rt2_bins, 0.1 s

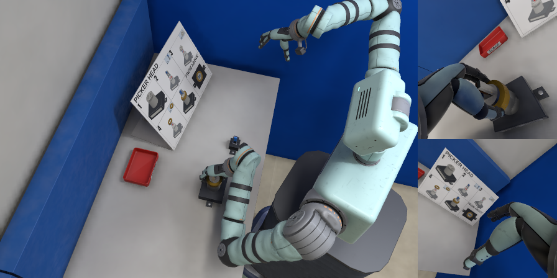R 405 -246 423, 0 0 -100, 100 0 0, 81, tips 13 -10 103, 18 89 104, 3 90 105. L 387 113 97, 1 -1 -100, -82 -57 0, 51, tips 12 -7 104, 17 -70 105, 3 -70 106. Base. Camera 117 615 1397, 25 -42 -87, -83 -56 3

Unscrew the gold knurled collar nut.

0 128 128 128 128 128 128 0 128 128 128 128 128 128 128 128 128 128 128 128 128 128 128 87 128 130 128 128 126 128 128 126 128 128 128 128
